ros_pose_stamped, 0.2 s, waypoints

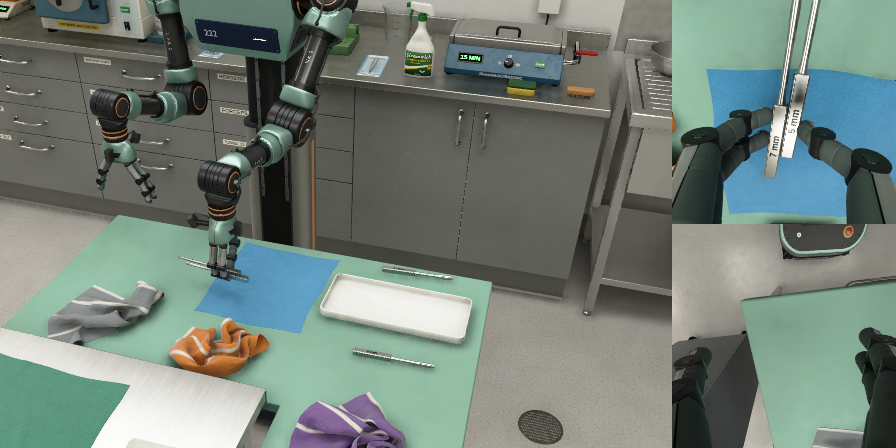R 399 -204 958, 0 0 -100, 0 100 0, 126, tips 0 -75 146, 12 74 147, -12 74 147. L 552 160 912, 0 -1 -100, -100 -4 0, 20, tips 0 19 145, 12 -17 146, -12 -19 146. Base. Camera 1685 830 1884, -79 -28 -55, -35 94 1
right_pose: {position: {x: 0.3994, y: -0.2041, z: 0.9578}, orientation: {x: 0.000, y: -1.000, z: 0.000, w: 0.001}}
right_gripper: {position: 0.1261}
right_thumb: {thumb_x: 0.0000, thumb_y: -0.0749, thumb_z: 0.1456}
right_index: {index_x: 0.0115, index_y: 0.0736, index_z: 0.1467}
right_middle: {middle_x: -0.0115, middle_y: 0.0736, middle_z: 0.1467}
left_pose: {position: {x: 0.5516, y: 0.1605, z: 0.9120}, orientation: {x: 0.722, y: -0.692, z: 0.003, w: 0.001}}
left_gripper: {position: 0.0204}
left_thumb: {thumb_x: 0.0000, thumb_y: 0.0194, thumb_z: 0.1451}
left_index: {index_x: 0.0115, index_y: -0.0169, index_z: 0.1463}
left_middle: {middle_x: -0.0115, middle_y: -0.0192, middle_z: 0.1461}
base: {forward: 0.0000, left: 0.0000, turn_left: 0.000}

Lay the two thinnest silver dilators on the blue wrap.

right_pose: {position: {x: 0.3993, y: -0.2045, z: 0.9578}, orientation: {x: 0.000, y: -1.000, z: -0.001, w: 0.001}}
left_pose: {position: {x: 0.5515, y: 0.1601, z: 0.9127}, orientation: {x: 0.722, y: -0.692, z: 0.003, w: 0.001}}
left_gripper: {position: 0.0054}
left_thumb: {thumb_x: 0.0000, thumb_y: -0.0007, thumb_z: 0.1369}
left_index: {index_x: 0.0115, index_y: 0.0000, index_z: 0.1394}
left_middle: {middle_x: -0.0115, middle_y: -0.0023, middle_z: 0.1401}
base: {forward: 0.0019, left: 0.0025, turn_left: 0.000}
